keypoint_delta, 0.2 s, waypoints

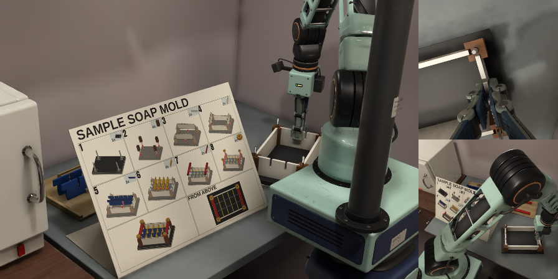R 262 732 1585, 1 100 2, 38 -2 92, 5. Base. Camera 796, 1 43 90, 100 -3 0

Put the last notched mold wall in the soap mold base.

R500500500494500486505500514 B500500500
